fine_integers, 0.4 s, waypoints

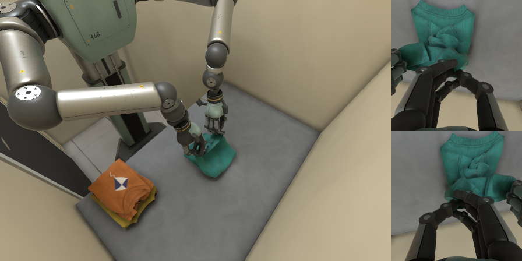R 615 -45 127, 32 13 -94, 3 99 15, 0, tips 0 -8 145, 23 2 144, 0 10 149, -23 -6 143. L 619 87 128, 30 -14 -94, 3 99 -13, 0, tips 0 5 144, 23 -7 144, 0 -12 149, -23 4 144. Base. Camera 854 -315 785, -38 42 -82, 75 66 -2
61475,-4491,12689,750,28143,1990,0,0,-757,14496,2303,250,14378,0,958,14900,-2303,-558,14339,61883,8713,12835,153,28243,-1984,0,0,497,14403,2303,-723,14373,0,-1184,14881,-2303,385,14360,0,0,0

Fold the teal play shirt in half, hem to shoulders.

60287,-4483,9926,784,27854,1741,0,0,699,13790,2303,216,14361,0,-592,14314,-2303,-643,14293,60799,8749,10019,330,27998,-1843,0,0,-662,13780,2303,-764,14409,0,292,14337,-2303,382,14365,12,0,1
